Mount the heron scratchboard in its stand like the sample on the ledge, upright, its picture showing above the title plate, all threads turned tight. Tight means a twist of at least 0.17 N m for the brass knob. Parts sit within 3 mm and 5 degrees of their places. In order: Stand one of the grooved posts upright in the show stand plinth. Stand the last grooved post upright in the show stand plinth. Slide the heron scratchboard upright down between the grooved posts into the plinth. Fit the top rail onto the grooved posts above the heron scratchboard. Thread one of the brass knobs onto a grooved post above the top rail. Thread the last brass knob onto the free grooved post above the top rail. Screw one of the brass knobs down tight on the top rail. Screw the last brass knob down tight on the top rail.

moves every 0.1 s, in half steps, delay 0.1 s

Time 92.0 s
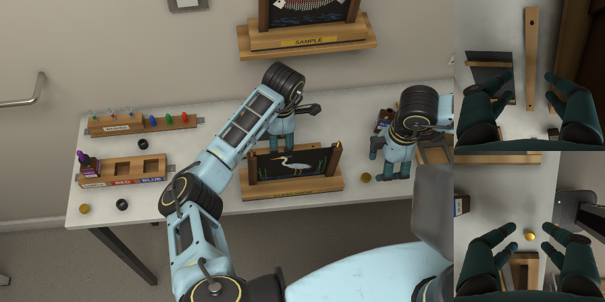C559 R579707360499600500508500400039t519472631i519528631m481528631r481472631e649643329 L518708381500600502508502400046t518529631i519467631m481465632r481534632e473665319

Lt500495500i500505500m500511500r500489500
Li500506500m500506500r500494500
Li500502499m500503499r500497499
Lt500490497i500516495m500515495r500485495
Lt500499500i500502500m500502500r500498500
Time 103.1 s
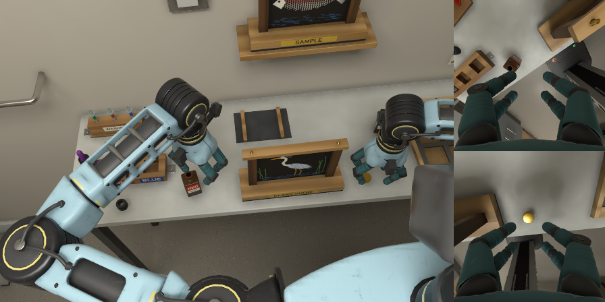C559 R572707355500600500600500499039t519472631i519528631m481528631r481472631e644641333 L471683348501600500587499451040t518528631i519472631m481472631r481528631e425634286

L359548482501422502500
R501498497 L358548485501422502500
L358548485499422503500
L358546485499422503500
L358546485501422502500
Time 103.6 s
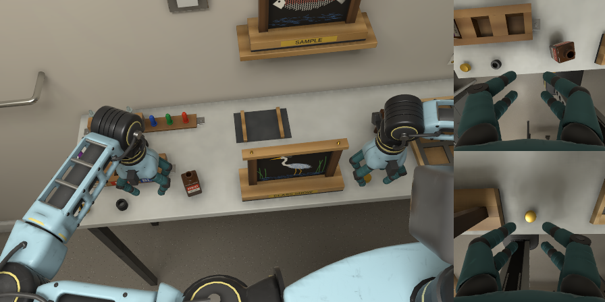C559 R571707354500600500600500507039t519472631i519528631m481528631r481472631e644640333 L441693344501600500600499505040t518528631i519472631m481472631r481528631e422632270

L360546484501422502500
L362548485501422502500
L371544486501428502500
L386538487501436502500
L416528491501452502500
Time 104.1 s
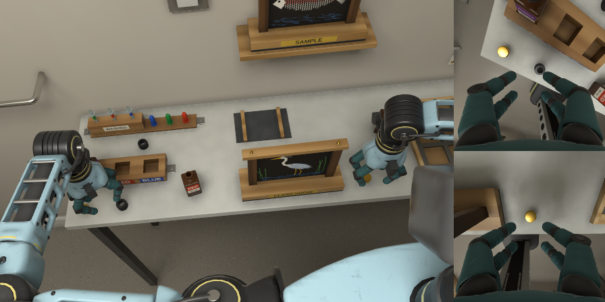C559 R571707354500600500600500507039t519472631i519528631m481528631r481472631e644640333 L409704341501600500579499562040t518528631i519472631m481472631r481528631e422632267

L444518493501468502500
L473510497501482502500
L489504498
hold
hold
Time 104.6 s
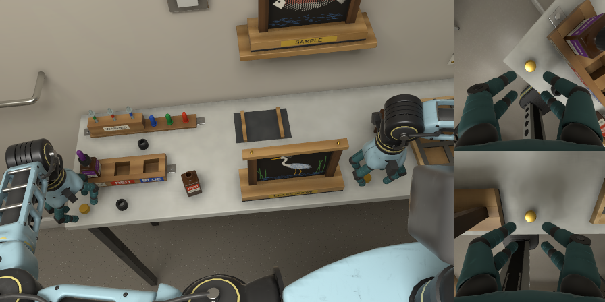C559 R571707354500600500600500507039t519472631i519528631m481528631r481472631e644640333 L399707339500600500565500576040t518528631i519472631m481472631r481528631e422633268

hold
hold
hold
R504500499 L504498499
R506500498 L506498500
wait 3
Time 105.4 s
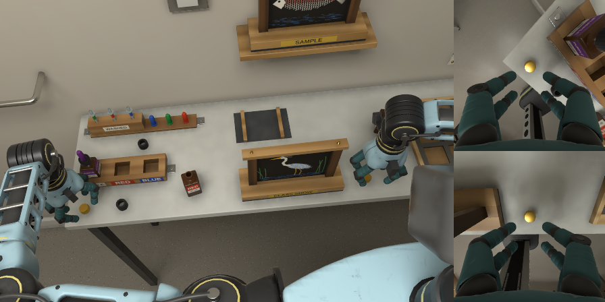C559 R572707354500600500600500507039t519472631i519528631m481528631r481472631e645640333 L399707340500600500565500576040t518528631i519472631m481472631r481528631e422633269

hold
R502508499 L504506499
R502518499 L504516499
R502536499 L506532498
R502546499 L506542498
R502550499 L504548499
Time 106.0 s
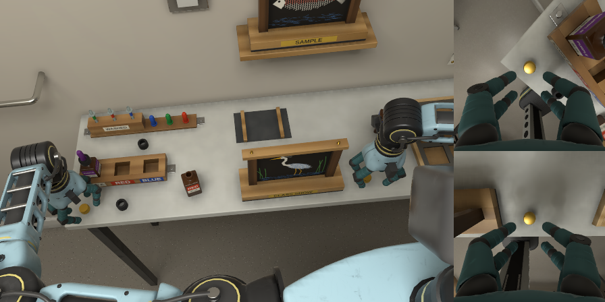C559 R572711354500600500600500507039t519472631i519528631m481528631r481472631e644642333 L399711340500600500565500576040t518528631i519472631m481472631r481528631e422634269

R504548499502498499500 L501544497
R503536497 L501534497
R503524497 L503522497
R501512497 L503512497
R502506499
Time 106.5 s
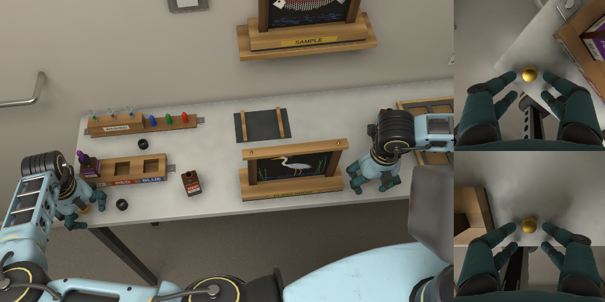C559 R572719354500600500600500508039t519472631i519528631m481528631r481472631e643645333 L400719340500600500565500576040t518528631i519472631m481472631r481528631e422636271

hold
L502498499
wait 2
Rt500505500i500495500m500495500r500505500 Lt500495500i500505500m500505500r500495500
R499498498498502501500 L499498498
Ri500495500m500495500r500505500 Li500505500r500495500
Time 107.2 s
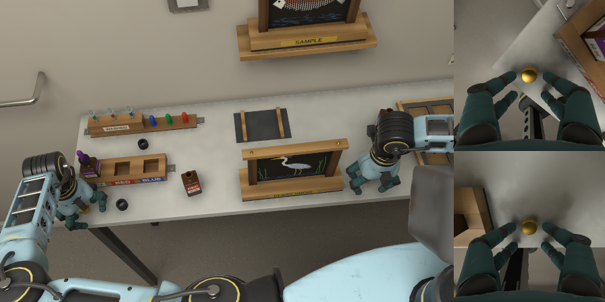C559 R572720355500600500600500508038t519473631i519527631m481527631r481473631e643646333 L400719340500600500565500576039t518528631i519473631m481472631r481527631e422636272

Rt500505500i500495500m500495500r500505500 Lt500496500i500505500m500505500r500495500
R502498499t500505500i500495500m500495500r500505500 Lt500496500i500505500m500505500r500495500
Ri500495500m500495500r500505500 Lt500496500i500505500r500495500
Rt500505500i500495500m500495500r500505500 Lt500496500i500505500m500505500r500495500
Rt500500501i500499500m500495500r500505500 Lt500496500i500505500m500505500r500495500
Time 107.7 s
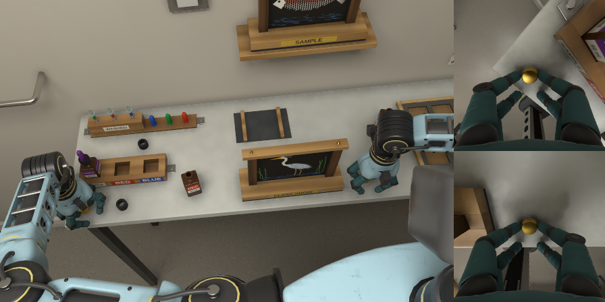C559 R572719355500600499600500507023t519481631i519520631m481520631r481480631e643646333 L399719340500600500565500576024t518520631i519480631m481480631r481520631e422637272

Rt500499500m500495500r500505500 Lt500501500i500500499r500495500
Rm500495500r500505500 Lm500505500r500495500
Rm500495500r500505500 Lm500505500r500495500
Rm500495500r500505500 Lr500495500
Rm500495500r500505500 Li500499500m500505500r500495500
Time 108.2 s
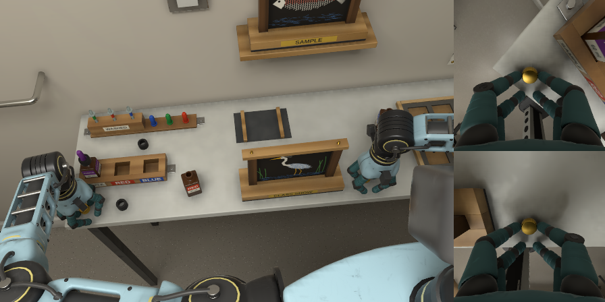C559 R572719355500600499600500507023t519480631i519520632m481513631r481487631e643646333 L399719340500600500565500576024t518521631i519481631m481486631r481513631e422637272

Rm500495500r500505500 Lm500505500r500495500
Rm500495500r500505500 Lr500495500
Rt500501499i500497499m500499499r500501499 Lm500505500r500495500
Rt500507498i500488496m500491496r500509496 Lt500499500m500501500r500499500
Rt500513496i500480492m500483491r500517491 L502496499t500493498i500509498m500509496r500491496
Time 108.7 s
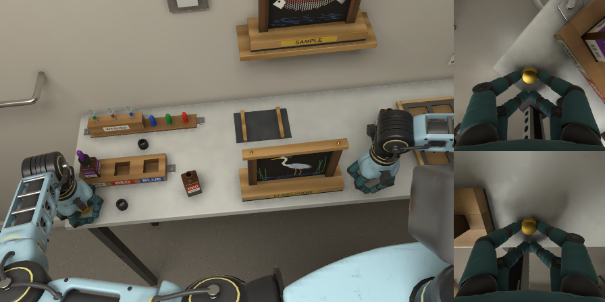C559 R572719355500600499600500507023t519480631i519519631m481507631r481493631e643646333 L399719340500600500565500576025t518521631i519480631m481492631r481507631e422637272

R502494499t500516494i500476490m500479488r500521488 L502492499t500495500i500503500m500504499r500498499
R501486497 L502484499t501500500i500499500m500502499
R503470497 L501468497t500495498i500508497m500509496r500490495
R501454497501498502500 L506452498500498500500t500490496i500517493m500517491r500482490
R499438496501490502500t500514495 L515438501500490500500t500486494i500523490m500522487r500477486
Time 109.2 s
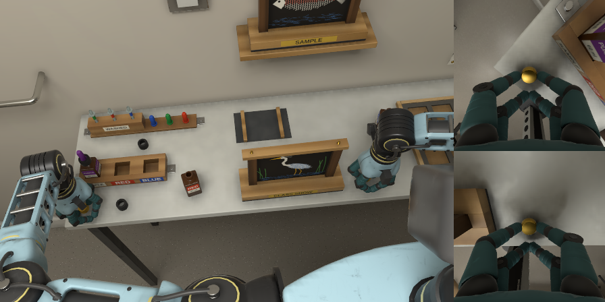C559 R572718355500600499600500507018t519482630i519517631m481505630r481495630e643645333 L399718340500600500565500576022t519519631i519480631m481493631r481506631e422636271

R495432493500480500500 L532430505500480500500t500487495i500521491r500478487
R490432491500464500500 L557430509500464500500m500521488
R485438489500448500500 L580436515500448500500
R483446489500434500500 L601444518500434500500
R482450492500426500500 L612450520499426498500
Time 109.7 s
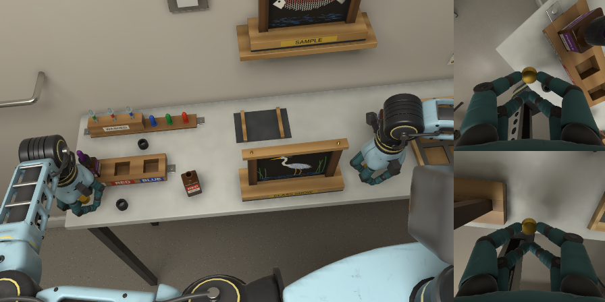C559 R570705354500600500597500525018t519482630i519517631m481505630r481495630e644640334 L407704341500600500551500586019t519517630i519482630m481494630r481504630e422632268

R484452497500422500500 L619454522499422498500
R485452506500422500500e483474513 L622456523499420498500
R490452514500422500500e487470511 L622456523499420498500
R494450519500422500500 L624456522499420498500e505506543
R500448522500420500500 L622456523499420498500e507504553
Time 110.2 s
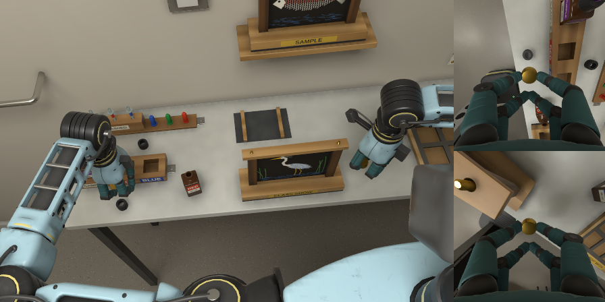C559 R566693354500600500565500576018t519482630i519517631m481505630r481495630e640633336 L433694347500600500492500600019t519517630i519482630m481494630r481504630e422633272

R502444523500420500500 L622454523500420500500e512502560
R503444520500420500500 L622454523500422500500
R501444521501422502500 L621454521500422500500
R497446516500422500500 L621454521499420498500
R490448514500420500500 L621454521499420498500
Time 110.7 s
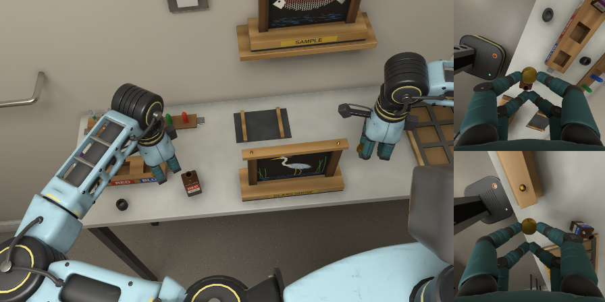C559 R566683359500600500519500598018t519482630i519517631m481505630r481495630e640629337 L455686352499600500444499583019t519517630i519482630m481494630r481504630e424633282

R483452511500420500500 L621456521499420498500
R473454512500420500500 L621456521500420500500
R464462511500422500500 L619456522500420500500
R454468513500422500500 L619456522500422500500
R449478513501426502500 L610462521501426497500
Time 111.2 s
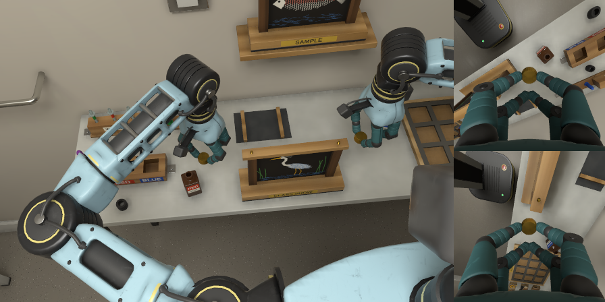C559 R562673362500600499463501593018t519483630i519517631m481505630r481495630e634625339 L480676357499600500408499539019t519517630i519482630m481494630r481504630e432634300

R449488513501434502500 L600472516501434497500
R459500509501450502500 L577488512501448497500
R470510507502466499500 L554500508500464500500
R484514502502480499500 L529508504500480500500
R493514498 L513510500
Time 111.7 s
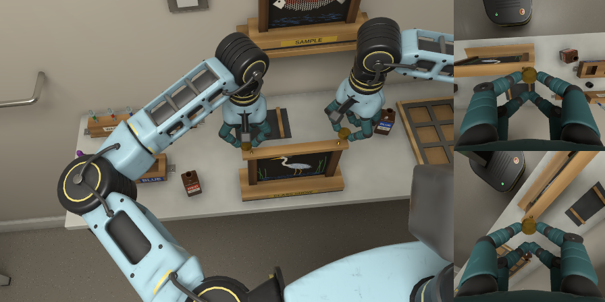C559 R552671365500600499427501568018t519483630i519517631m481505630r481495630e625625343 L499672361500600500400500496019t519517630i519482630m481494630r481504630e443634313

R499510498501498502500 L504508499
hold
hold
hold
hold
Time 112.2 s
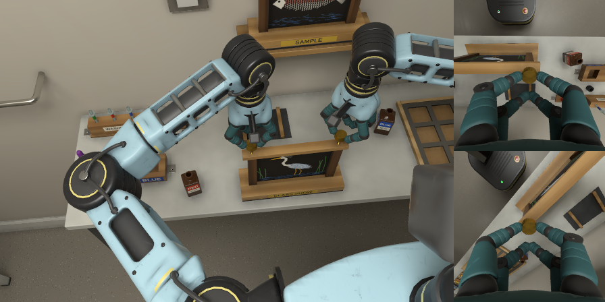C559 R551674365500600500424500565018t519483630i519517631m481505630r481495630e624626343 L501673362500600500400500492019t519517630i519482630m481494630r481504630e444635314

hold
L499500496
Lt500488496i501521491
L499500496
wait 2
Li501521491
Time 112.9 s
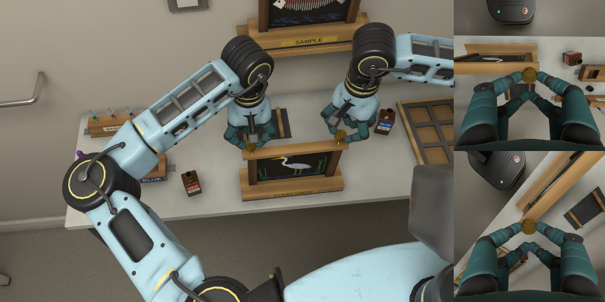C559 R551674365500600500425500566018t519483630i519517631m481505630r481495630e624626343 L500674362500600500400500493019t519518630i519483630m481494630r481504630e443635314

Li501520491
Li501520491
R501500497 L501500497i501520491
R500504496500498500500 L501504497i501520491
R500508496 L503508497i501520491
R500510496 L503510497i501520491
R501510497 L503510497i501520491
R501510497 L503510497i502520491
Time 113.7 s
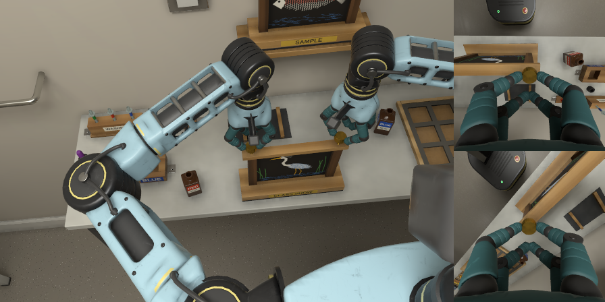C559 R551675364500600500424500565018t519483630i519517631m481505630r481495630e624626343 L501675362500600500400500492019t519518630i519483630m481494630r481504630e443635314

R501510497 L501510497i502520491
R501510497 L501510497i502520491
R501510497 L502508499i502520491
L502506499i502520491e497496499
R501504497 Li502520491
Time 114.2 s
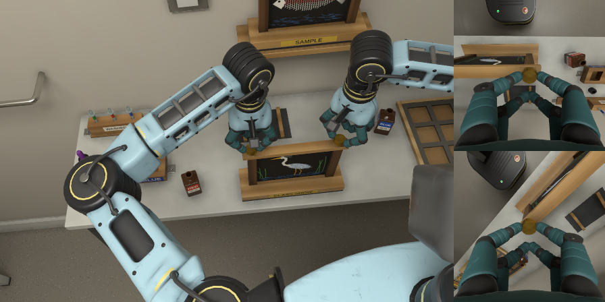C559 R551677364500600500424500565018t519482630i519517631m481505630r481495630e624628343 L501677362500600500400500493019t519518630i519483630m481494630r481504630e443636313

R501498497 L501498497i502520491
Li502520491
Li502520491
Li502520491
Li502520491
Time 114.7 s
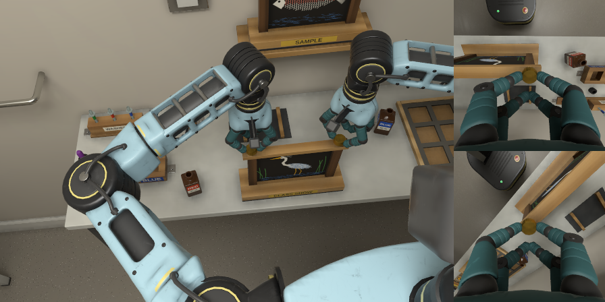C559 R551677364500600500424500565018t519482630i519517631m481505630r481495630e625628343 L501677362500600500400500493019t519518630i519483630m481494630r481504630e443635314

Li502520491
R501500497500502500500 L501498497502502499500i502520492r500479488
R504500492500538500500t500513496i500478490m500482490r500518490 L507498497502536499500t500488496i502519492m500520489
R508500486500582500500 L515498494501582502500t500489496i502519492r500480489
R510500481500622500500 L520500490501622502500i502518493m500519490
R511500477500638500500t500512496i500479491m500483491r500517491 L523500487501640502500i502518493r500481489
R505500474500644500500 L519500482500644500500i502518493
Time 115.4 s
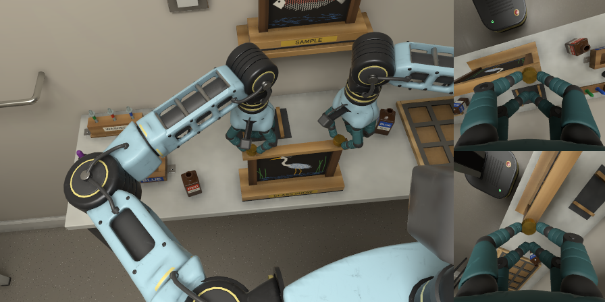C559 R552677363500600500452500588018t519482631i519517631m481505630r481495630e626628342 L503677361500600500404500528019t519518630i519483630m481494630r481505631e444635314

R501500474500646500500 L516498479500646500500i502518493
R495500476500646500500i500480491 L511498477500646500500i502518493
R489500476500646500500 L508500476500646500500i502518493
R486500480500646500500e489496504 L503500473501646502500i502518493r500481490
R483500483500646500500e482494504 L497500474501646502500i502518493m500518490
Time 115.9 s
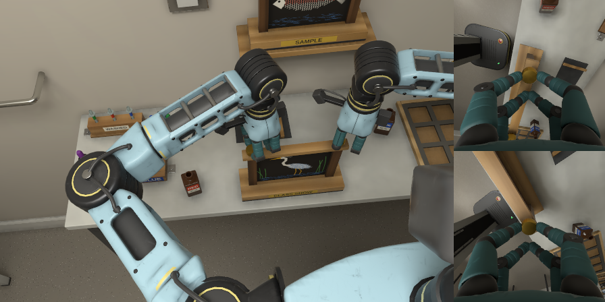C559 R552677358500600500552500586018t518482631i519517631m481505630r481495630e627628342 L506677357500600501476499597019t519518630i519483630m481494630r481505631e444635314

R480500486500646500500e481492505 L491500476501646502500i502517493
R478500491500646500500 L487500477498644501500i502518493
R477500496500646500500 L484498480498644501500i503517493
R477500502500646500500 L480498486500646500500i503517493
R479500506500646500500 L479498489500646500500i503518493
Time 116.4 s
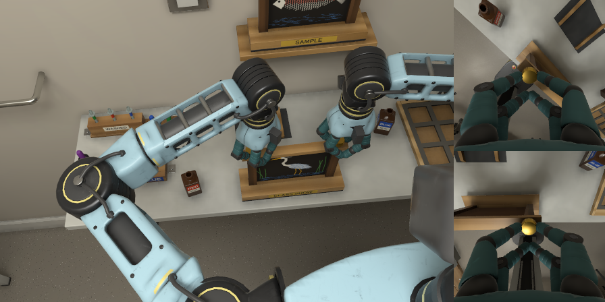C559 R548677356500600500600500498018t518482631i519517631m481505630r481495630e623627343 L504677353500600501572500569019t519518630i519483630m481494630r481504631e441635311

R483500511500646500500 L476500494500646500500i503518493
R484500514500646500500 L476500498501646502500i503518493
R489500517502646499500 L478498504501646502500i503518493
R492500520502646499500 L480498510501646502500i503517493
R498500522502646499500 L481498513500646500500i503518493
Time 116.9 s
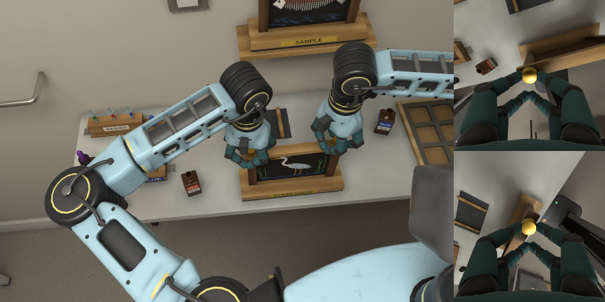C559 R544677359501600500548499412018t518482631i519517631m481505630r481495630e618626344 L499677352500600501596500471019t519518630i519483630m481494630r481504631e438635308

R504500522501646502500 L485498518500646500500i503518493
R508500521501644502500 L491498521500646500500i503518493
R513500519501644502500 L497498520501646502500i503518493
R516500515500646500500e508492499 L501498521501646502500i503518493e512494515
R519500512500646500500 L506498521501646502500t500490497i503518493e512492515
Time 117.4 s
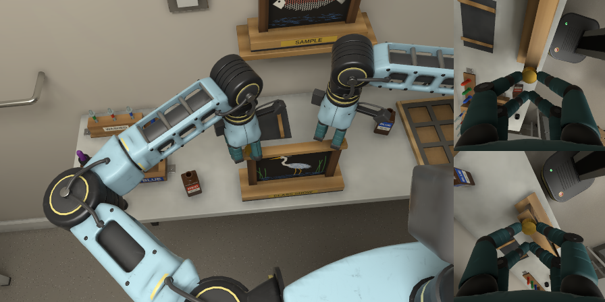C559 R544678363500600500448500415018t518482631i519517631m481505630r481495630e618626344 L496677356501600500523500403019t519518630i519483630m481494630r481504631e438635308

R522500509502644499500 L510498520501644502500i503518493e512492515
R517500504502608499500 L509498514500608500500i503518493
R511500500500562500500 L507498508500564500500i503517493
Lt499489496i503517493
Li503517493
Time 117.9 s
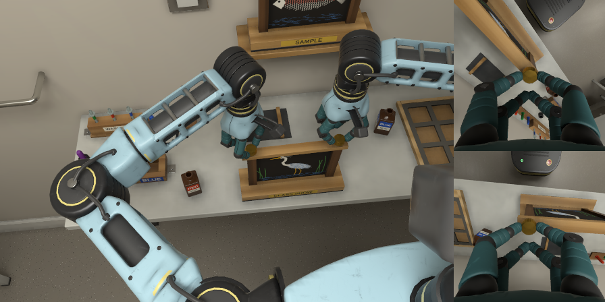C559 R547678366501600500401500487018t518482631i519517631m481505630r481495630e621625344 L497677360500600500438500421019t519518630i519483630m481494630r481504631e440634311

Li503517493
Li503517493
Rt500507498i500488496m500490495r500510495 Lt500493498i502510496m500511495r500488494
Rt500501499i500498499m500498499r500502499 Lt500499499i500502499m500502499r500498499
Rt500498500i500502500m500502500r500498500 Lt500502500i500498500m500498500r500502500
Rt500496500i500504500m500504500r500496500 Lt500504500i500497500m500496500r500504500
Rt500492500i500508500m500511500r500489500 Lt500508500i500492500m500489500r500511500
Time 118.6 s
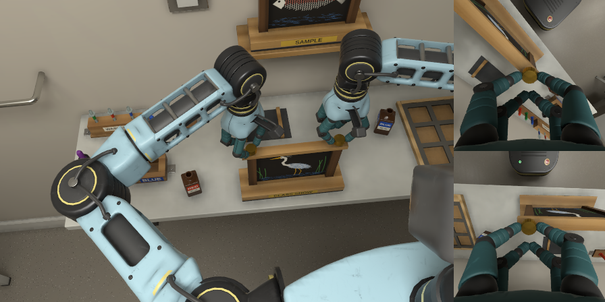C559 R547678366500600499401500488021t518481631i519518631m481507630r481493630e621625344 L497677360500600500437500422022t518519630i519481630m481492631r481506631e440634311

Rt500491500i500509500m500515500r500485500 Lt500509501i500491501m500485500r500517500
Rt500496500i500503500m500514500r500486500 Lt500504501i500495501
Rt500502500 Lt500498501i500500501
R499500498502482499500m500505500r500495500 L498500494500482500500m500496500
R492500495502438499500 L495500487500438500500
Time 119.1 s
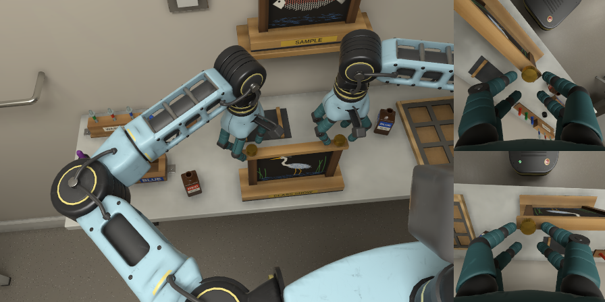C559 R547678366500600499401500488035t518473631i519525631m481522630r481478631e621625344 L497677360500600500437500422037t518527631i519474631m481478631r481522631e440634311

R484500491502394499500 L492500479500392500500
R482498487500364500500 L495500474500362500500
R483498483500354500500 L498500473500352500500
R486500480500350500500 L505500473500350500500
R492500478500350500500 L510500475500350500500
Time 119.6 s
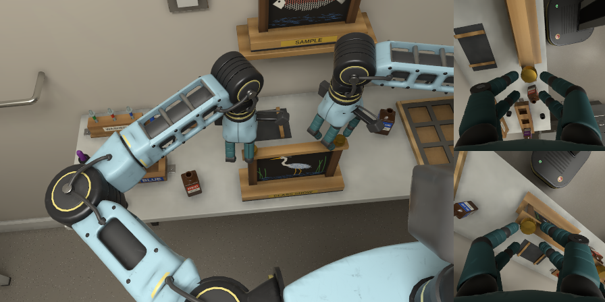C559 R545678364501600500431501427032t518476631i519524631m481524631r481476631e618625344 L496678357500600500502500400032t518524632i519476631m481476631r481524631e438634308

R497500475500348500500 L515500477500348500500
R501500474500350500500 L519498482500348500500e504498505
R507500474500350500500 L522498485500348500500
R512498476500350500500 L524498489500348500500
R516498479500348500500 L525500493500348500500
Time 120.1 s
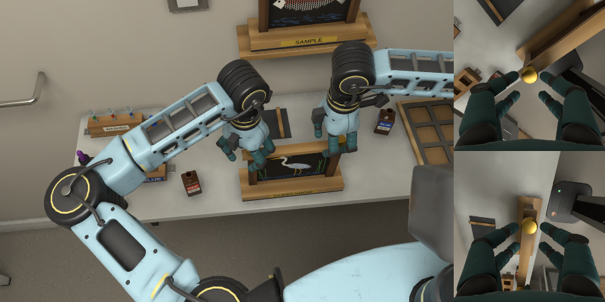C559 R544678359500600501532501405032t518476631i519524631m481524631r481476631e619626344 L499678353500600500590500456032t518524632i519476631m481476631r481524631e438635308

R519498482500348500500 L525500499500348500500
R523500487499350498500 L524498506500348500500
R524500491499350498500 L521498511500350500500
R525500497499350498500 L518498515500350500500
R524500502500350500500 L514500516500350500500
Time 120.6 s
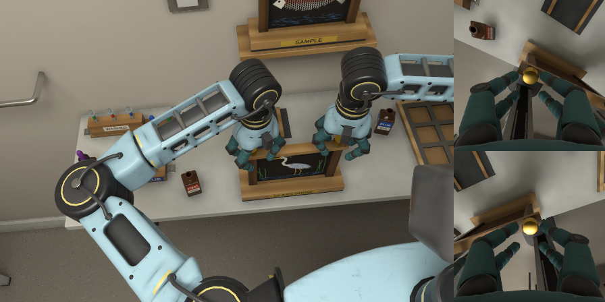C559 R547678356500600500599500485032t518476631i519524631m481524631r481476631e623627343 L504678353500600500581500559032t518524632i519476631m481476631r481524631e441636311

R524498506500350500500 L511500519502348499500e516498515
R521498511500350500500 L506498521502348499500e513496512
R518498515500348500500 L501498521500348500500
R513500519500348500500 L495498521500348500500
R508500521502348499500 L490500519500348500500
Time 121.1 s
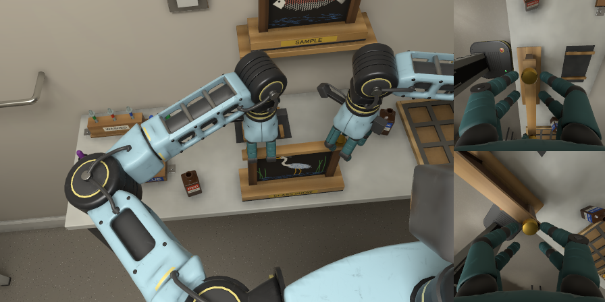C559 R552678358500600500560500580032t518476631i519524631m481524631r481476631e626628342 L506678357500600500485500599032t518524632i519476631m481476631r481524631e444636314

R502500523502350499500 L485498516500350500500
R498498522502350499500 L481498511500350500500
R492498520500350500500 L479498508500350500500
R489498517500350500500 L477500502500348500500
R488500513500366500500e481494505 L480500499500366500500e493502494
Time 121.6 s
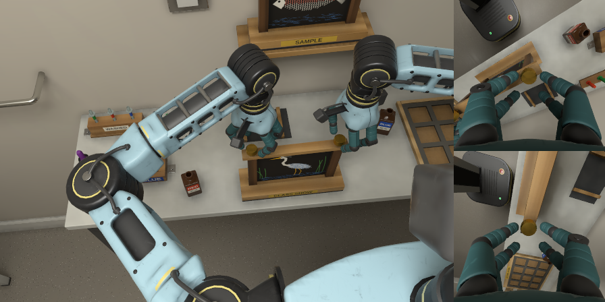C559 R552678363500600500457499590032t518476631i519524631m481524631r481476631e626628342 L502678361500600500405500532032t518524632i519476631m481476631r481524631e444637314

R490500508502410499500 L487500499500412500500e491496493
L495498498502456499500e497498497
L499498498
hold
hold
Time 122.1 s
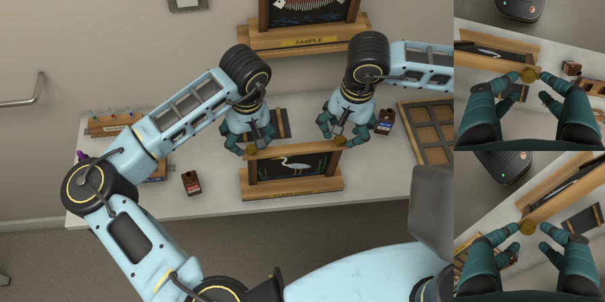C559 R550678365500600501413499549032t518476631i519524631m481524631r481476631e624627343 L500678361500600500404500472032t518524632i519476631m481476631r481524631e442637312

R503498497t500503500i500497500m500498500r500502500 L501498497498502501500t501495500i500504500m500503500r500496500
R505496496497500499500t500504500i500495500m500496500r500504500 Lt501494500i500505500m500505500r500495500
L503498497t500494500i500505500r500495500
Rt500504500i500495500m500496500r500504500 Lt500494500i500505500m500505500r500495500
Rt500504500i500495500m500496500r500504500 Lt500494500i500501500m500505500r500495500
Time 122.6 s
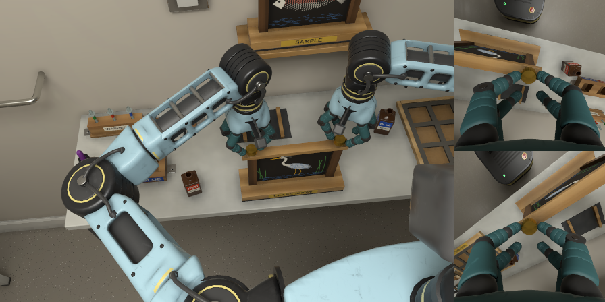C559 R551678365500600500413500549024t518480631i519520631m481521630r481479631e624627343 L500678361500600500404500472022t519518632i519480631m481480631r481519631e442637313

Rt500504500i500495500 Lt500499499m500505500r500495500
Rt500499501i500501500m500496501r500504501 Lm500505500r500495500
Rt500498500i500501500r500504501 Lm500505500r500495500
Rm500496501 Lm500505500r500495500
Rm500495500r500505500 Lm500505500r500495500
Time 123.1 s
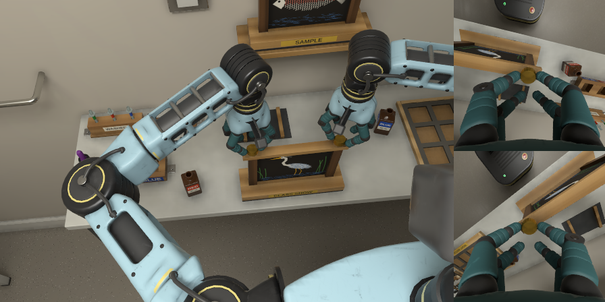C559 R551678365500600499413500549024t518480631i519520632m481516631r481484631e624627343 L500678361500600500404500472022t519518631i519479632m481487631r481512631e442637313

Rm500494500r500506500 Lm500505500r500495500
Rm500494500r500506500 Lm500505500r500495500
Rm500494500r500506500 Lm500505500r500495500
R501500497500508500500m500494500r500506500 L501500497500508500500t500497499i500506498m500503498r500496498
R506500493502548499500t500502500i500495499m500497499r500503499 L507500497500548500500t500492498i500513496m500510495r500490495
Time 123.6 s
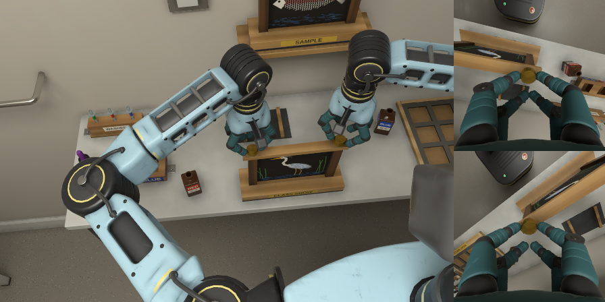C559 R551678365500600499413501549024t518479631i519520632m481508631r481492631e624627343 L500678361500600500404500472022t519518631i519479632m481493631r481507632e442637313

R512500487502596499500t500508498i500487496m500490495r500510495 L516500498500594500500t500488495i500520492m500516490r500484490
R515498482502632499500t500513496i500480493m500484491r500516491 L522498496500630500500t500487495i500520492m500517490r500483490
R515498477501646502500t500514495i500479492m500482490r500518490 L525498493500646500500t500487495i500521492m500517491r500483491
R510498475501650502500m500482490r500518490 L523498487500650500500r500483491
R503498473500650500500 L521498482500652500500
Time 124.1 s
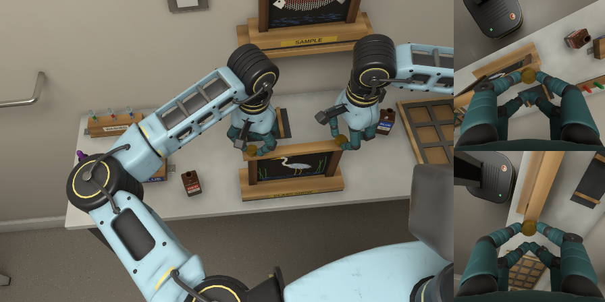C559 R553678362500600500469500595018t518482631i519517631m481505630r481495630e626627342 L503678361500600499410500544019t519516630i519481631m481494630r481505630e444637314

R497498474500652500500i500480491 L515498477500652500500
R493498475500652500500 L510498475500652500500
R487498477500652500500 L505498474500652500500
R484498480500650500500 L501498474500652500500
R482498485500650500500 L495498474500652500500
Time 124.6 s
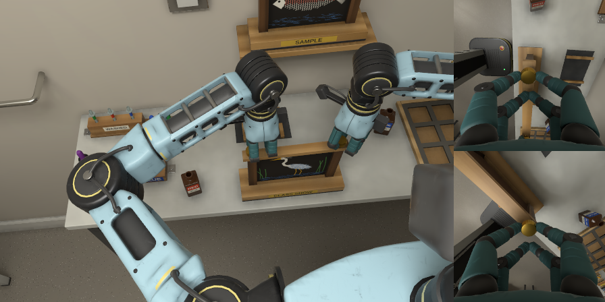C559 R552678358501600500570500571018t518482631i519517631m481505630r481495630e626627342 L506678356499600500498500600019t519516630i519481631m481494630r481505630e444636314

R479500489501652502500e482492504 L491498476500652500500
R476500494501652502500 L485498478497652499500e481492484
R477498500500652500500 L482498481498652501500
R479498506500650500500 L480498486498650501500
R480498510500650500500 L478500493500650500500
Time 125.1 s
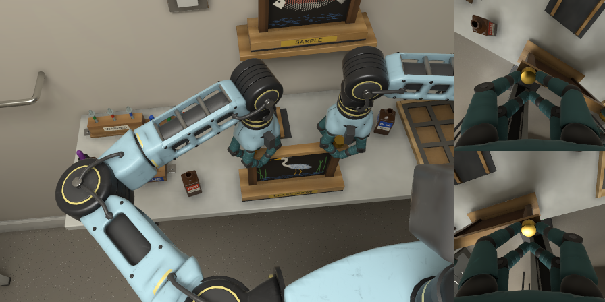C559 R546678357500600499592500461018t518482631i519517631m481505630r481495630e622626343 L503678352499600500593501537019t519516630i519481631m481494630r481505630e440635311

R484500514502652499500 L478500498499650498500
R487500516502652499500 L477500502499652498500
R492500520502652499500 L479498508500652500500
R497498520500650500500 L481498511500652500500
R502498523500650500500 L485498516500652500500
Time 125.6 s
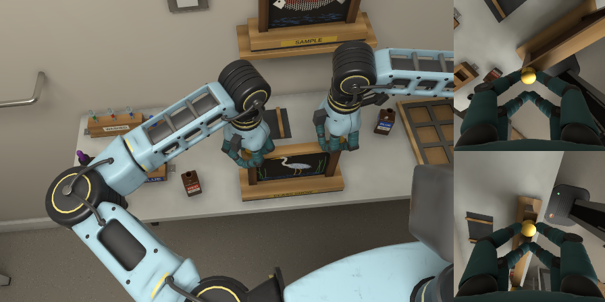C559 R544678360501600500519500402018t518482631i519517631m481505630r481495630e619626344 L499678353500600500583500444019t519516630i519481631m481494630r481505630e438635308

R508498521500650500500 L490500519500652500500
R513500519502652499500 L495500521500652500500
R517500517502652499500 L500498522500652500500
R522498513502652499500 L506498521500652500500e512490515
R522498509500642500500 L509500518500644500500
